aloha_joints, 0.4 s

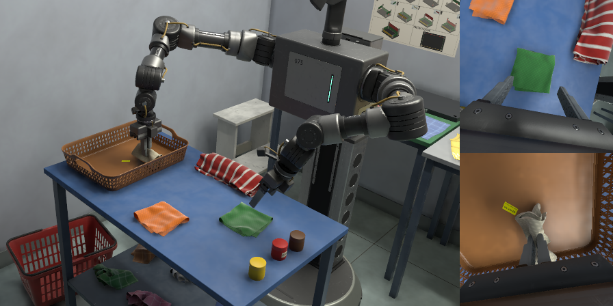R joints 103 45 -126 93 -64 8 44, 535 -402 51, 0 0 -100, -100 -3 0, 6. L joints 103 34 -117 111 -42 6 81, 515 130 107, 8 -44 -90, -100 -9 -4, 89. Torso joints 703. Base. Camera 1591 918 947, -67 -58 -47, -68 73 7
[1.798, 0.597, -2.041, 1.931, -0.731, 0.096, 1.419, 0.81, 1.799, 0.793, -2.191, 1.615, -1.112, 0.138, 0.771, 0.06, 0.703, 0.000, 0.000, 0.000]

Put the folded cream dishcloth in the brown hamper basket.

[1.798, 0.597, -2.041, 1.931, -0.731, 0.096, 1.419, 0.81, 1.771, 0.758, -2.190, 1.532, -1.098, 0.160, 0.735, 0.05, 0.703, 0.000, 0.000, 0.000]
